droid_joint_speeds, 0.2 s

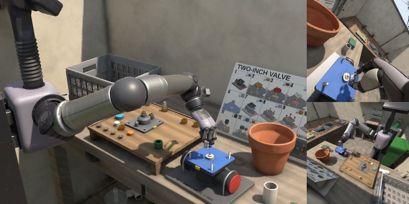R joints 142 52 31 99 86 93 -59, 479 -360 152, 0 1 -100, -1 -100 -1, 8, tips 13 25 105, 13 54 106, 5 38 53, -8 36 47. Torso joints 776. Base. Camera -179 -1133 768, 47 78 -42, 85 -53 -4

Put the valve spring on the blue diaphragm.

[-0.10, 0.00, -0.04, -0.02, -0.05, -0.09, 0.10, 1.00, 0.000, 0.000, 0.000, 0.000, 0.000, 0.000, 0.000, 0.000, 0.000, 0.000, 0.000, 0.000, 0.000, 0.000, 0.000, 0.00]
